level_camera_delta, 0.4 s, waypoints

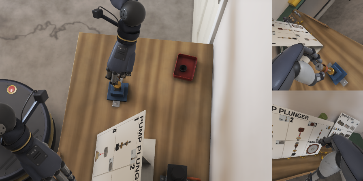R -192 1048 247, 0 100 0, 77 0 -64, 96, tips 15 -12 123, 21 106 124, 4 106 125, -13 107 122, -28 104 102. L -50 1211 587, 0 100 2, 34 -1 94, 23, tips 15 -27 124, 24 -64 125, 7 -67 125, -10 -43 56, -22 -42 51. Base. Camera 1360, 1 92 40, 100 -1 0

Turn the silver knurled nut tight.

R500501499 L499499499499419500501t500500500i500498500m500499500r500501503l500501503 B500500500
